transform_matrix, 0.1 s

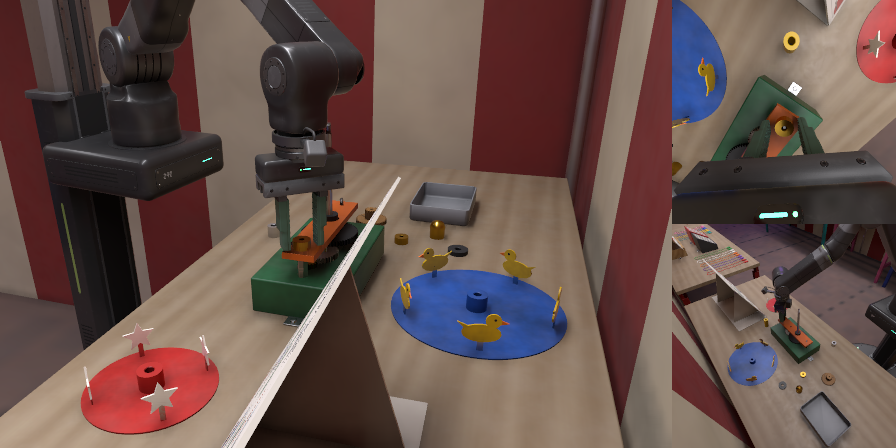R 604 -285 115, 0 0 -100, -68 -73 0, 38. Base. Camera 959 -911 426, -40 83 -38, 90 43 -1
matrix: 0.732 -0.681 -0.001 0.604 -0.681 -0.732 0.001 -0.285 -0.001 0.000 -1.000 0.115; gripper: 0.038
base: 0.000 0.000 0.000

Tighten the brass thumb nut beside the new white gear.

matrix: 0.849 -0.529 -0.002 0.604 -0.529 -0.849 0.001 -0.285 -0.002 0.000 -1.000 0.115
